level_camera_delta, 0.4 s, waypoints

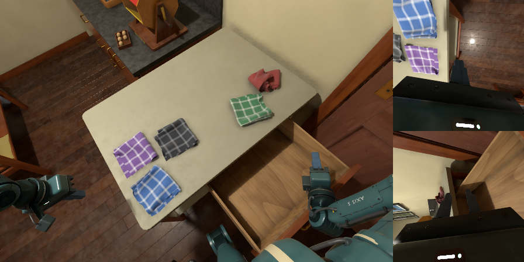R 346 639 182, 28 36 89, 28 86 -43, 34. L -405 548 67, 14 99 9, -87 17 -46, 0. Base. Camera 1505, -8 90 43, 100 9 0

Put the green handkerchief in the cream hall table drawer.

R391471620458510514504 L500500500 B500500500
